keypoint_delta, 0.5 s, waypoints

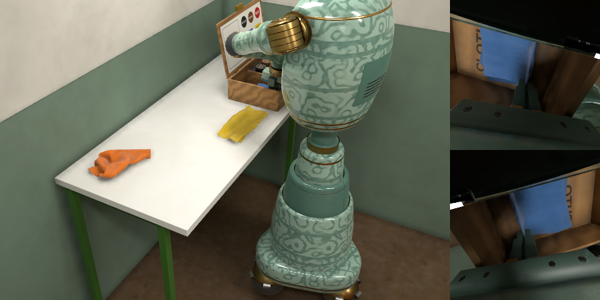R 241 1032 1984, -15 98 8, -86 -17 48, 3. L 197 1034 1897, -15 99 8, 87 17 -47, 4. Base. Camera 1075, 0 57 82, 100 0 0

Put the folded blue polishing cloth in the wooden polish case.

R500500500514503492488498506 L500500500513502493488497506 B500500500
